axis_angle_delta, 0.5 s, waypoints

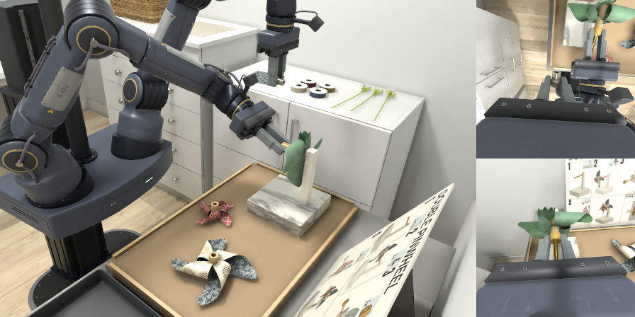R 575 100 183, 90 -11 -42, -12 -99 0, 21. L 494 211 295, 0 0 -100, -12 -99 0, 19. Base. Camera 863 -612 600, -42 75 -51, 86 51 3

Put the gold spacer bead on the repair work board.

right position: -3.2 0.5 0.0; rotation: 0.69 -0.71 0.10 0.1; gripper: 0.0
left position: 0.0 0.0 0.0; gripper: 0.0
base: 0.0 0.0 0.0
